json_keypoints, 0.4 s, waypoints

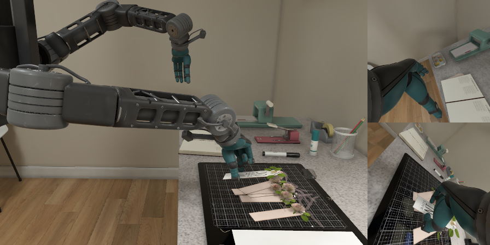R 712 -207 85, 29 -12 -95, 40 92 0, 18, tips 17 23 107, 17 69 108, 6 44 69, -10 41 61. L 576 299 259, 13 -10 -99, 12 -99 12, 96, tips 15 12 123, 21 -106 124, 4 -106 125, -13 -107 122. Camera 546 -974 458, 2 96 -28, 100 -1 2
{"right": {"points": [677.5, -192.6, 199.0, 704.7, -225.0, 85.1, 720.0, -189.9, 85.2], "thumb": [16.8, 23.0, 106.7], "index": [17.0, 69.1, 107.7], "middle": [6.4, 43.6, 68.5], "ring": [-9.8, 41.2, 61.0]}, "left": {"points": [559.7, 310.8, 377.6, 582.4, 241.4, 266.1, 568.9, 355.8, 252.5], "thumb": [15.0, 12.0, 123.1], "index": [21.1, -105.7, 124.2], "middle": [4.0, -106.2, 125.3], "ring": [-12.6, -106.9, 121.5]}}

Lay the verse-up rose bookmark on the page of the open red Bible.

{"right": {"points": [694.9, -114.9, 198.9, 726.0, -142.6, 85.0, 736.3, -108.8, 85.1], "thumb": [16.6, 24.7, 105.7], "index": [16.8, 66.6, 106.7], "middle": [6.4, 43.6, 68.7], "ring": [-9.8, 40.7, 61.7]}, "left": {"points": [521.1, 372.0, 377.7, 551.4, 305.6, 266.1, 525.1, 417.8, 252.6]}}
